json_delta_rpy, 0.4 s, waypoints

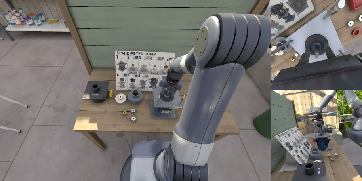R 451 -22 180, 0 0 -100, -24 -97 0, 50. Base. Camera 15 156 799, 59 2 -81, 4 -100 0

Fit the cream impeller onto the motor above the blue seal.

{"arm": {"position": {"x": 2.1, "y": 10.8, "z": 100.1}, "rotation": {"roll": 0.5, "pitch": 0.3, "yaw": 0.5}}, "base": {"forward": -0.1, "left": -0.1, "turn_left": 0.0}}
